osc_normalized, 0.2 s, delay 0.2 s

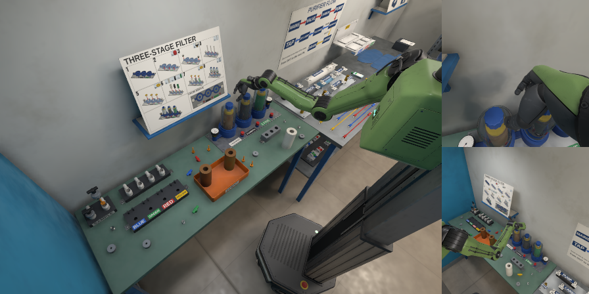R 678 -289 256, 39 31 -87, 61 -79 0, 33, tips 15 13 124, 15 80 126, 6 43 74, -10 40 66. Base. Camera 323 649 1010, 27 -58 -77, -89 -46 3

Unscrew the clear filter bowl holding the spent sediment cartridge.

[0.016, 0.038, -0.122, 0.013, -0.019, 0.008, 0.31, 0.000, 0.000, 0.000, 0.000, 0.000, 0.000, 0.000, 0.000, 0.000, 0.000, 0.000, 0.000, 0.000, 0.000, 0.000]
